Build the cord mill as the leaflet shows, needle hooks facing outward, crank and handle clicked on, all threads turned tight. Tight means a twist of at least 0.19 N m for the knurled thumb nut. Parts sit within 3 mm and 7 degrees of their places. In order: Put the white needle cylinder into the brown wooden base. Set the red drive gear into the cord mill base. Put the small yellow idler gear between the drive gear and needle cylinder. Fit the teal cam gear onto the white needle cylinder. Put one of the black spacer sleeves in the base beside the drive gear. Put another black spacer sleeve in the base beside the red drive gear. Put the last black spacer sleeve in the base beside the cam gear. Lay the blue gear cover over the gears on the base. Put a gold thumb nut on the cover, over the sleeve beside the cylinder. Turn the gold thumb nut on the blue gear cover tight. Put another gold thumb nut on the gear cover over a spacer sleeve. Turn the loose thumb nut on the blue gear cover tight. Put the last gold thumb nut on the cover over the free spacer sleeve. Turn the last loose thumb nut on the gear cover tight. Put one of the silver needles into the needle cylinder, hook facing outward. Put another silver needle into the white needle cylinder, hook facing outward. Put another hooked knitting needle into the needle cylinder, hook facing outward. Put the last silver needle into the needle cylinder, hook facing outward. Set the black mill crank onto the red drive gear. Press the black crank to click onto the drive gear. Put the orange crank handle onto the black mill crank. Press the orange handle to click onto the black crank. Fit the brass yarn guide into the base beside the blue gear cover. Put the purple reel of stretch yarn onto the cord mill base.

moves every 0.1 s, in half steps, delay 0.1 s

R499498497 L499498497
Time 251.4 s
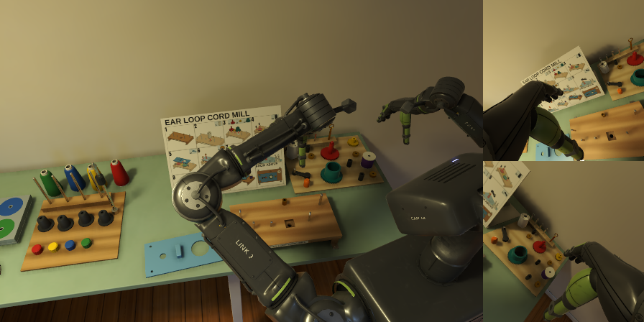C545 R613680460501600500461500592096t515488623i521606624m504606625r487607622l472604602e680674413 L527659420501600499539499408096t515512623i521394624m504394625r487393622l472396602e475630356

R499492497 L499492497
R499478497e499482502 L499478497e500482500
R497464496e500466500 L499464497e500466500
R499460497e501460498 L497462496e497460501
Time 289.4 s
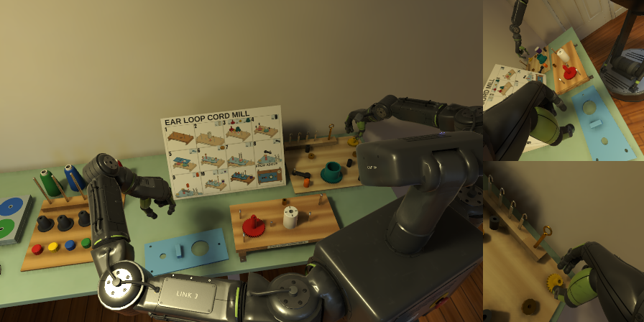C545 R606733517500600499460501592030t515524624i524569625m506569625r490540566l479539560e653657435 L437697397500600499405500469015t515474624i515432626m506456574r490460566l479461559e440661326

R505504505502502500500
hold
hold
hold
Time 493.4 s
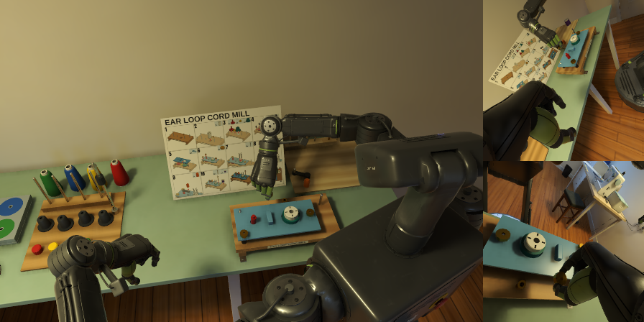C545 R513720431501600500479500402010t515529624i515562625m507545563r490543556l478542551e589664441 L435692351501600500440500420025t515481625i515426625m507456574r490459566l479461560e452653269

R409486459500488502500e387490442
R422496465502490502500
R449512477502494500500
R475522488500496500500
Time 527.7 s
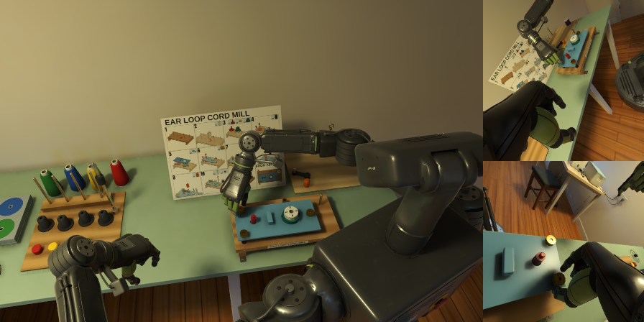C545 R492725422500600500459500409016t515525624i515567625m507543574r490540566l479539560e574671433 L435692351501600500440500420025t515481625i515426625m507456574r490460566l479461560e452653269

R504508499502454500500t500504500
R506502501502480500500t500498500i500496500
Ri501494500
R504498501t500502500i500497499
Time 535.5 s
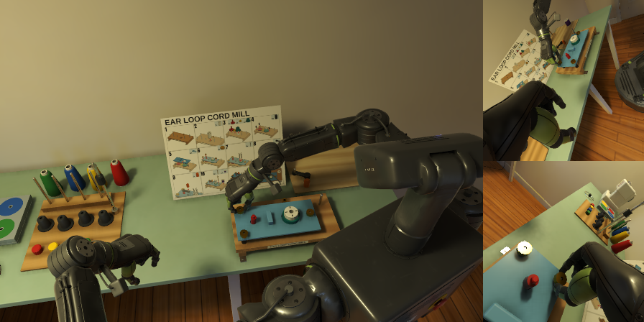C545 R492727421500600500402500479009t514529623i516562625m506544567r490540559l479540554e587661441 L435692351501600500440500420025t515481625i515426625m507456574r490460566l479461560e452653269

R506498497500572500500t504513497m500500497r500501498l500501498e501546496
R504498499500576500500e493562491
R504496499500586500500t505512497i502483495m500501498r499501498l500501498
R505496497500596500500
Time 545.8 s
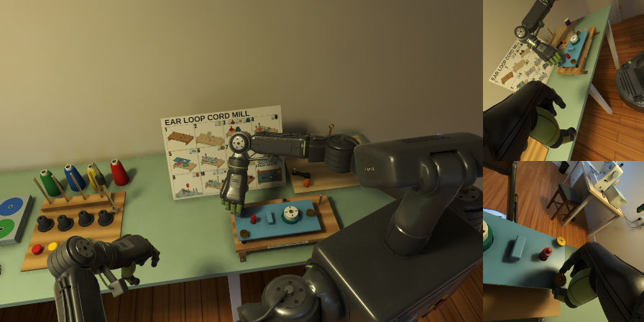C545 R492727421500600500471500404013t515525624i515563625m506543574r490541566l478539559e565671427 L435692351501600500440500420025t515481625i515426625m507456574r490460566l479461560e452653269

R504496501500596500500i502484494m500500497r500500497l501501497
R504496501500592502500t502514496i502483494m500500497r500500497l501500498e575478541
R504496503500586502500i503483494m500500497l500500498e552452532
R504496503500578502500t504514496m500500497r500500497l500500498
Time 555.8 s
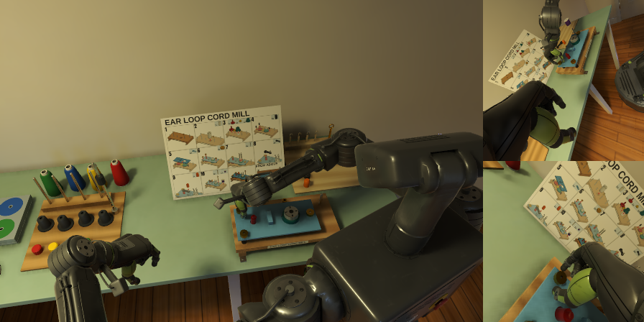C545 R492727422499600499465501594019t514523624i516570625m506543574r490541565l478539559e571670431 L436692351501600500440500420025t515481625i515426625m507456574r490460566l479461560e452653269

R502498500
hold
hold
R502482500
R502466498
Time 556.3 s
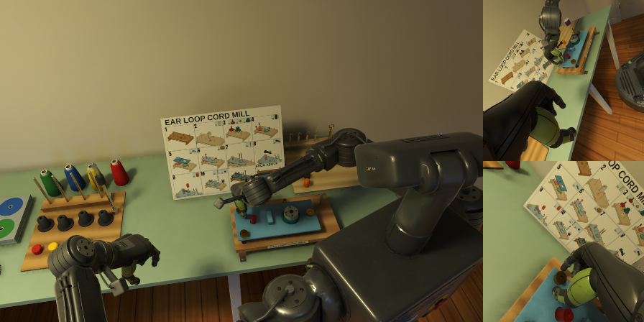C545 R492727422499600499465501594019t514523624i516570625m506543574r490541566l479540559e571670431 L436692351501600500440500420025t515481625i515426625m507456574r490460566l479461560e452653269

R504452499
R504440499t501504500i500495500
R502420500
R502404498t500504500i499495500e494444501
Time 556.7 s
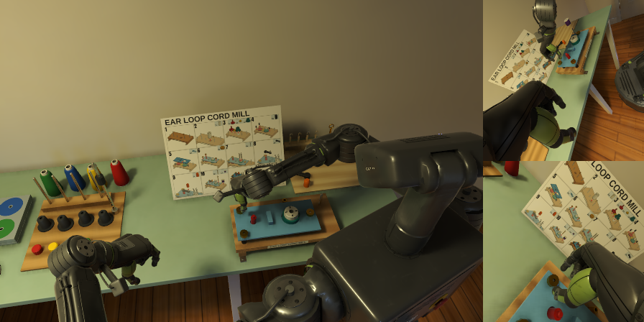C545 R492718422499600499465501594018t515524624i516570625m506543574r490541566l479540559e571665432 L436692351501600500440500420025t515481625i515426625m507456574r490459566l479461560e452653269

R504396499t500503500i500495500
R507396505t500503500
R520408527500502500500t500503500e517450508
R537430550502504500500i500496499e538440517
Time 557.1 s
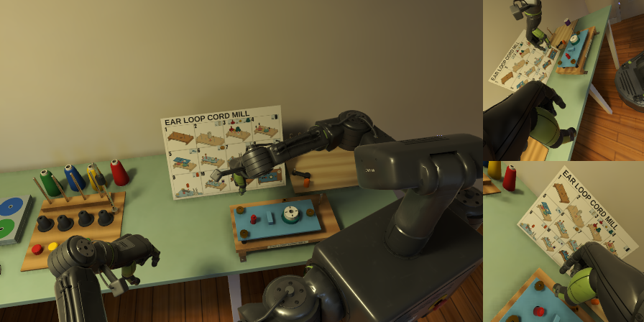C545 R492696422499600499465501594010t515528624i515563626m506543574r490541566l479540559e571654433 L435692351501600500439500420025t515481625i515426625m507456574r490460566l479461560e452654269

R553460568502504500500t501510497i502488496m500500498r500500498l500500499e557456526
R562484579502506500500t500502499i500497499m500501500r499500500l500499500e565484529
R563494586502506500500t501508498i501493498m500500498r500500498l500500499e571502530
R563498586502506500500t501511497i501491497m500500497r500500497l500500497e569506526
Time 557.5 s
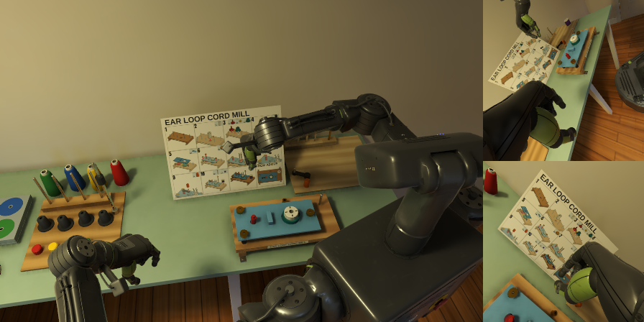C545 R502687436499600500469499595000t516535622i517554623m506543573r490541565l479539559e583646438 L436692351501600500439500420025t515481625i515426625m507456574r490460566l479461560e452653269

R561500583502506500500t501511497i502490496l501500497e568506522
R561500583502506500500t499493503i498510503m500500502r500500502l500500502e564506517
R563498584502506500500t499491503m500500502r500500502l500500502e563504513
R563498584502506500500m500500502l500500502e559510510
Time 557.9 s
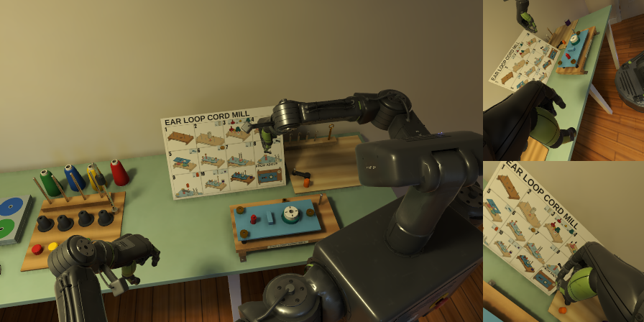C545 R515687455499600502473498596000t516539622i517552623m506544571r490540563l479539557e598647443 L436692351501600500440500420025t515481625i515426625m507456574r490460566l479461560e452652269

R563496584504506501500m500500502r500500501l500500501e553516507
R563496586504504501500e550514505
R563500584502504500500i500501500m500500501e548512503
R561496583502506500500e544504500
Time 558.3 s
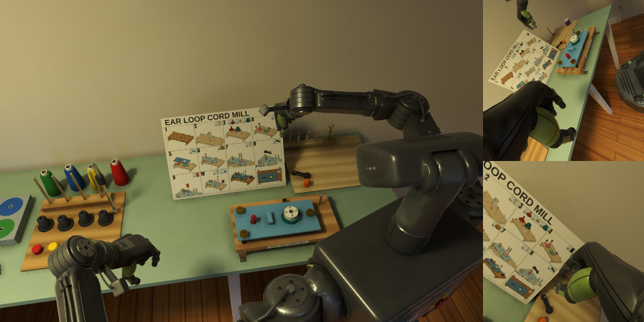C545 R528687473500600503476497597006t515531625i515562626m506544574r490540566l479539559e611650445 L436692351501600500440500420025t515481625i515426625m507456574r490460566l479461560e452653269

R563498584504506501500e538500499
R563498584504506501500
R563498584504506501500
R563498584502506502500
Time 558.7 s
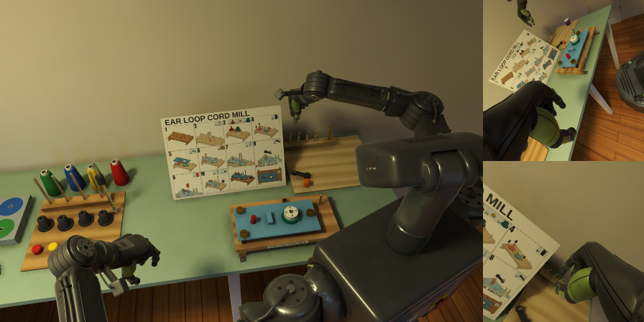C545 R541687492500600505481495598007t515531625i515562625m507544574r490540566l479539559e620650445 L436692351501600500440500420025t515481625i515426625m507456574r490460566l479461560e452653269

R563498586502506502500
R561506581504506501500
R551532570504504501500
R541560554502504500500e510522497
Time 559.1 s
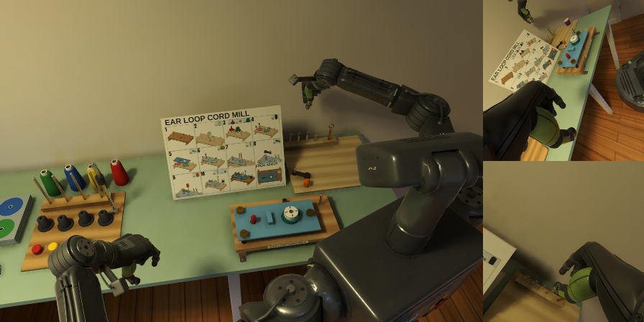C545 R554687510499600506485494599007t515531625i515562625m507544574r490540566l479539559e625652445 L436692351501600500440500420025t515481625i515426625m507456574r490460566l479461560e452653269

R526584532
R510596512502502500500
R504602501
R502596498
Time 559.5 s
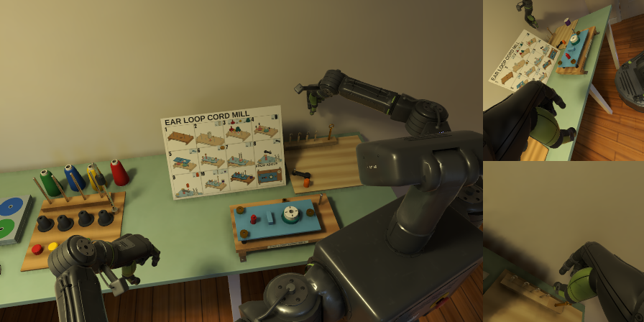C545 R559705518500600507487493599007t515531625i515562625m507544574r490540566l479539560e625659445 L436692351501600500440500420025t515481625i515426625m507456574r490460566l479461560e452652269

R502582498
R502562498e494520499
R502532498e496510499
Re498506500
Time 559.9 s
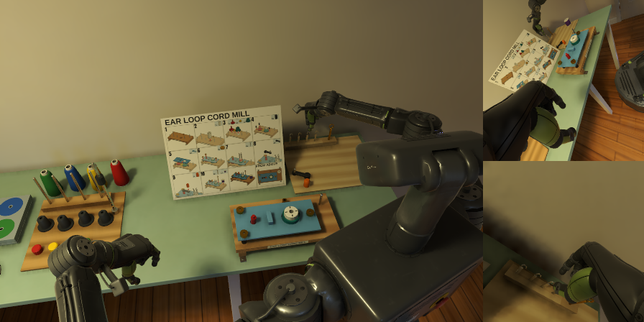C545 R560723518499600507487493599007t515531625i515562625m507544574r490540566l479539560e625667444 L436692351501600500440500420025t515481625i515426625m507456574r490460566l479461560e452653269

hold
hold
R500512498
R500528498500498502500
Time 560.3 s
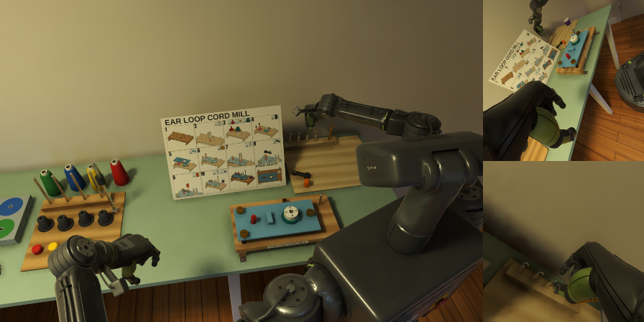C545 R560724518499600507487493599007t515531625i515562625m507544574r490540566l479539560e625668444 L436692351501600500440500420025t515481625i515426625m507456574r490460566l479461560e452653269

R500538498
R502536498t500506500i501495500
R502530498
R502520498t500506500i501495500
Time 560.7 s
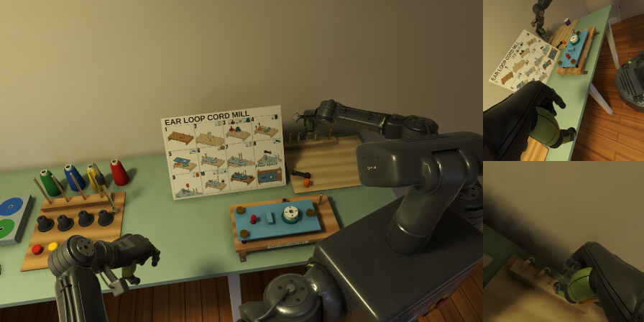C545 R559731517499600507486493599006t515532625i516561626m507544574r490540566l479539560e624671443 L436692351501600500440500420025t515481625i515426625m507456574r490460566l479461560e452653269

R502510498t500506500i500495500
Rt500505500i500495500
Rt500505500i500495500
Rt500503499i501496499
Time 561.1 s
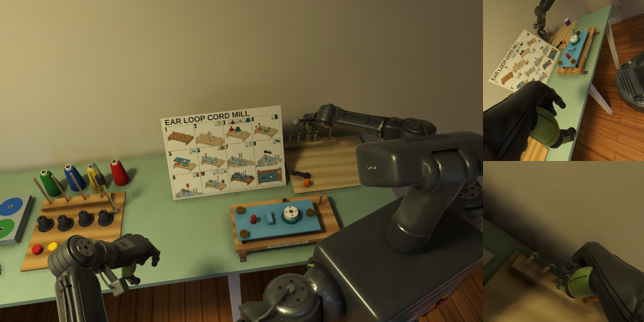C545 R559734517499600507486493599000t515539625i516555626m506544574r490540566l479539560e623673443 L436692351501600500440500420025t515481625i515426625m507456574r490460566l479461560e452653269

Rt500508497i501492497m500500498r500500498l500500499
Rt501512495i502488495m500500497r500500497l501500497
Rm500500497
Rt501513496i502488496m500500497r500500497
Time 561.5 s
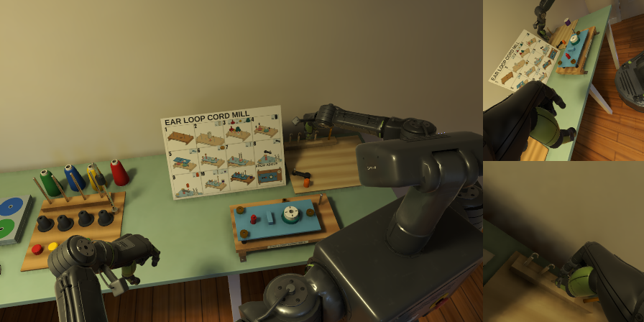C545 R559734517499600507486493599000t515540624i516554626m507544573r490540564l479539558e623673443 L436692351501600500440500420025t515481625i515426625m507456574r490460566l479461560e452653269

Rm500500497r500500497l501500498
Rm500500497l500500498
Rt502512496i502487495m500500497r500500497l500500498
Rm500500497l500500498
Rm500500497r499500497l500501498
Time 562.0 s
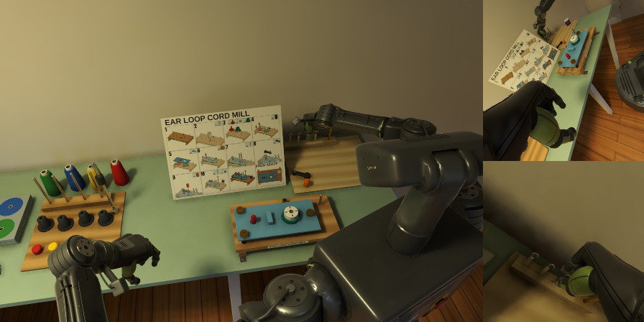C545 R559734517499600507486493599000t515541625i516554626m507544568r491540560l479539555e623673443 L436692351501600500440500420025t515481625i515426625m507456574r490460566l479461560e452653269

R502492500
R502488500i502488495m500500497r500501498l500501498
R502480498
R502474498
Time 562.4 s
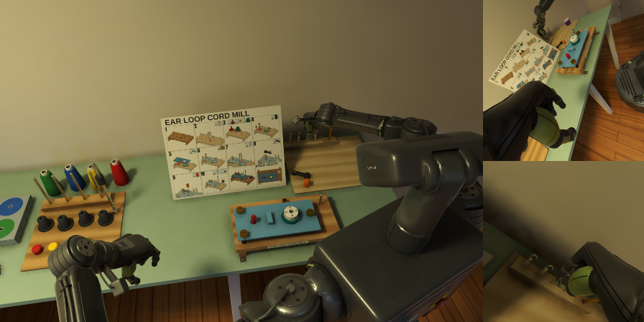C545 R559733518499600507486493599000t515541625i516554626m507544564r490541557l478540552e623672443 L436692351501600500440500420025t515481625i515426625m507456574r490459566l479461560e452653269

R502468498m500501499r499501499l500501499
R501464496e506478503
R498460484
R495462465500502500500r500502499
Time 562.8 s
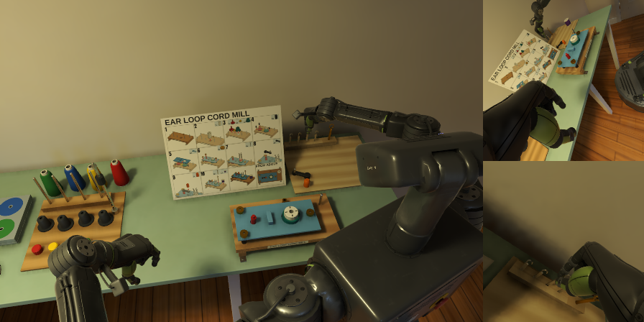C545 R559726517499600507486492599000t515541625i516554626m507545563r490542556l478541551e625669444 L436692351501600500440500420025t515481625i515426625m507456574r490460566l479461560e452653269

R487466438
R482470415500502500500
R481472404500504500500
R480476400
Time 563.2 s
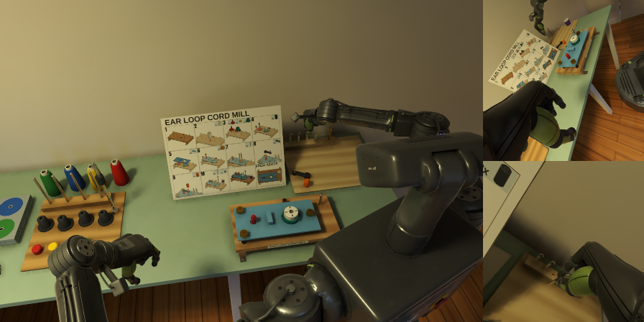C545 R556719502499600508488492599000t515541625i516554626m507545563r490543556l478542551e630666443 L436692351501600500440500420025t515481625i515426625m507456574r490459566l479461560e452653269

R480478400498502500500e504486501
R478478400498502500500e492488503
R478476400498504500500e483496504
R478478400e477494505
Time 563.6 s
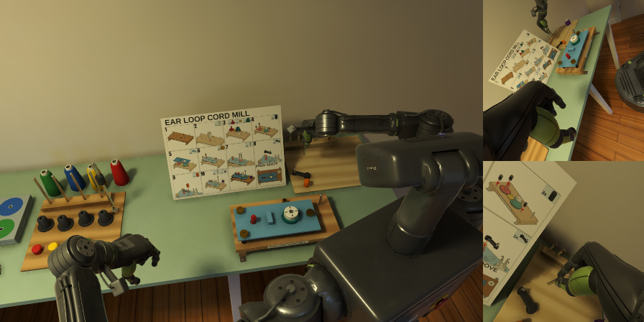C545 R551714481499600508490492599000t515541625i516554626m507545563r490543556l478542551e631664443 L436692351501600500440500420025t515481625i515426625m507456574r490460566l479461560e452653269

R480478400498502500500
R480476400500504500500
R478478398
R478478400498502500500e445492506
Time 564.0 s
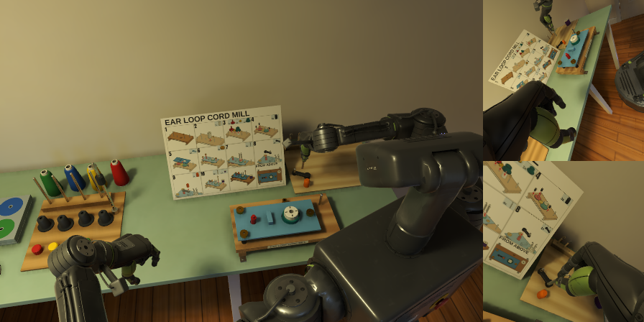C545 R546709460498600509492491599000t515541625i516554626m507545563r490543556l478542551e626663444 L435692351501600500440500420025t515481625i515426625m507456574r490460566l479461560e452653269

R478478400e433468505
R478476400498504498500e424446506
R480476400e419428499
R480478400498504500500e415422490
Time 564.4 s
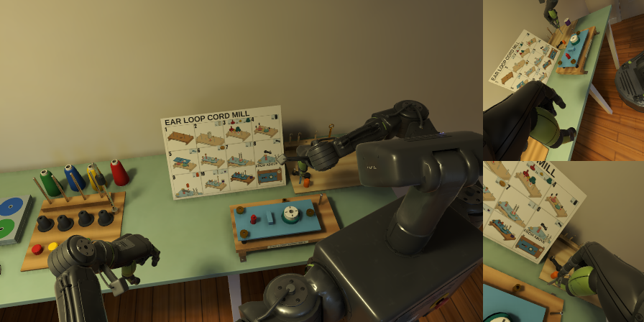C545 R541705438499600508494492600000t515541625i516554626m507545563r490543556l478542551e613657445 L436692351501600500440500420025t515481625i515426625m507456574r490460566l479461560e452653269

R479482404e410424479
R482492413e411430469
R489508438500502500500e431450472
R495520465e454474479
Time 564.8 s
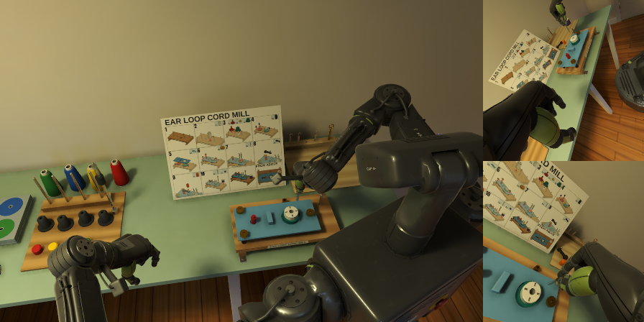C545 R537703419499600508496492600000t515541625i516554626m507545563r490543556l478542551e594641442 L435692351501600500440500420025t515481625i515426625m507456574r490460566l479461560e452653269

R500516486498500500500e477488489
hold
hold
hold
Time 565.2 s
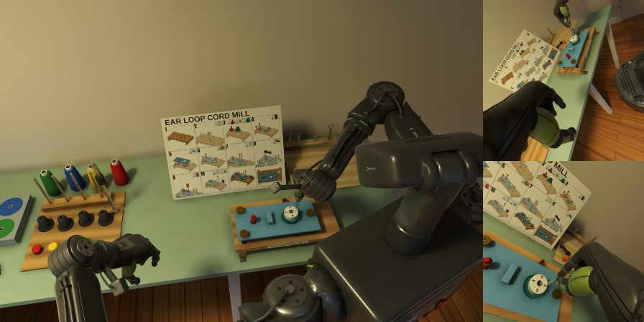C545 R536705417499600508497492600000t515541625i516554626m507545563r490543556l478542551e589638439 L436692351501600500439500420025t515481625i515426625m507456574r490460566l479461560e452653269

R500506498498496500500
R499514496498492498500
hold
R500502498
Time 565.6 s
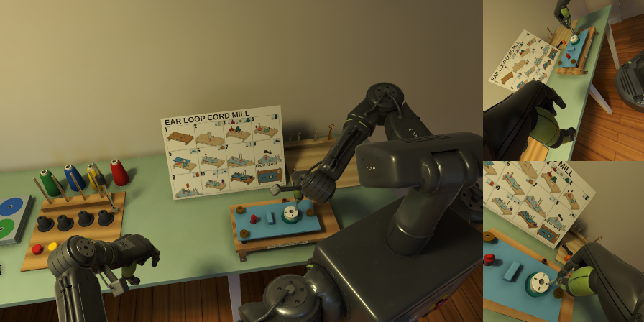C545 R536707416500600507493493600000t515541625i516554626m507545563r490543556l478542551e589639439 L436692351501600500440500420025t515481625i515426625m507456574r490460566l479461560e452653269

hold
hold
R504500501
hold
R504502501500502500500t503512496i502488496
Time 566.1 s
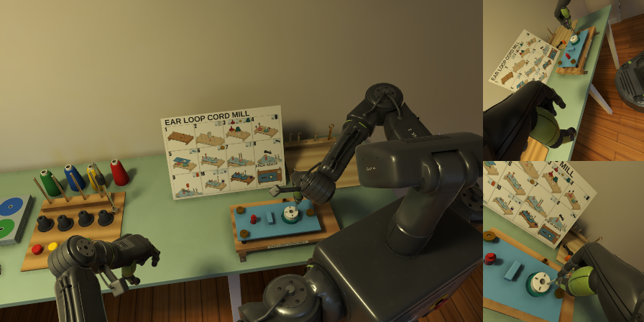C545 R536708416500600507493493600000t515541625i516554626m507545563r490543556l478542551e588639439 L436692351501600500440500420025t515481625i515426625m507456574r490460566l479461560e452653269

R504504501
R504504501e496494497
R504504503e497488495
R504502501e495482493
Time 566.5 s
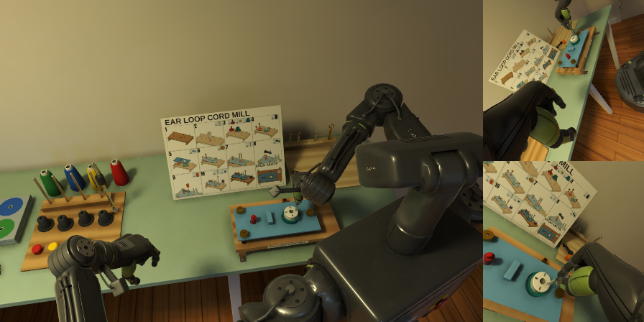C545 R536709416501600507494493600000t516541625i516554626m507545563r490543556l478542551e588639439 L436692351501600500440500420025t515481625i515426625m507456574r490460566l479461560e452653269

R502502500e493486493
R502502498e493494495
R502502498e494500497
Re498500500
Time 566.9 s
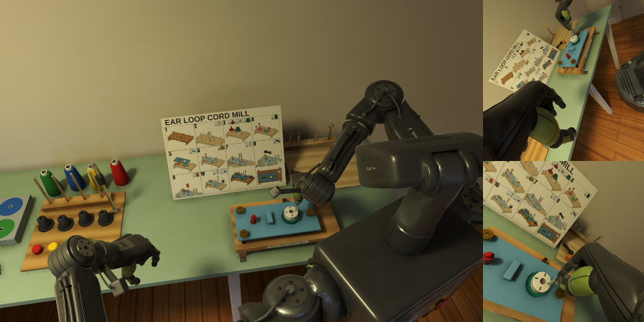C545 R536710416501600507494493600000t516541625i516554626m507545563r490543556l478542551e588636438 L436692351501600500440500420025t515481625i515426625m507456574r490459566l479461560e452653269

hold
hold
R502512500
R502524500
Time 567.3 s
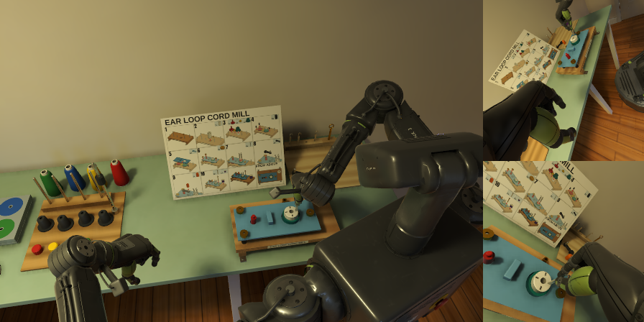C545 R536710416500600507494493600000t516541625i516554626m507545563r490543556l478542551e588636438 L436692351501600500440500420025t515481625i515426625m507456574r490460566l479461560e452653269

R502530498500498502500
R502528498
R504516501
R504504501
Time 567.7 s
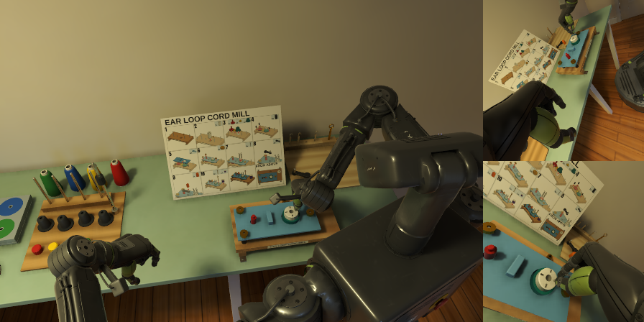C545 R536716416500600507493493600000t516541625i516554626m507545563r490543556l478542551e586641439 L436692351501600500440500420025t515481625i515426625m507456574r490460566l479461560e452653269

hold
hold
Rt502509497i502491497
Rt500503499i500497499
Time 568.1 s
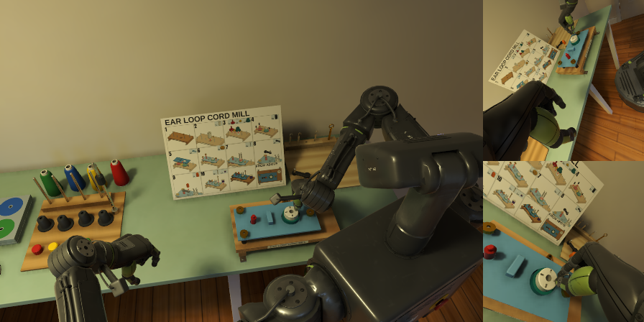C545 R536716416499600507493493600000t516541625i516554626m507545563r490543556l478542551e586641439 L436692351501600500440500420025t515481625i515426625m507456574r490459566l479461560e452653269

Rt500499500i500501500
Rt500497500i499503500
Rt500495500i499505500
Rt500491499i499508499m500498503r500498504l500499504
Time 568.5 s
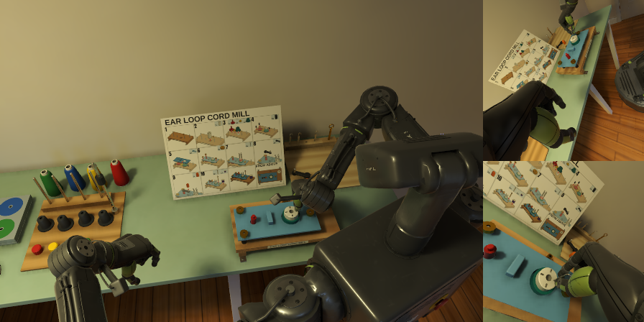C545 R536717416500600507493493600000t515539625i516556626m507545563r490543556l478542551e586641439 L436692351501600500440500420025t515481625i515426625m507456574r490460566l479461560e452653269

Rt500493499i500506499m500497505l500499503
Rt500496500i500503500m500500506r500498507l501498506
Rm500500504r500500504l500500503
Rr500500502l500500503
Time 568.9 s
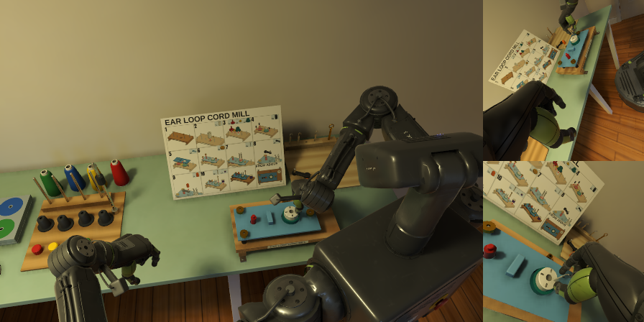C545 R536717416500600507493493600006t515531624i516562626m507543568r490541561l478540556e586641439 L436692351501600500440500420025t515481625i515426625m507456574r490460566l479461560e452653269

Rt500501500m500500502r500500502l500500502
Rm500500502r500500502
hold
Rm499500502r500500502l501500501
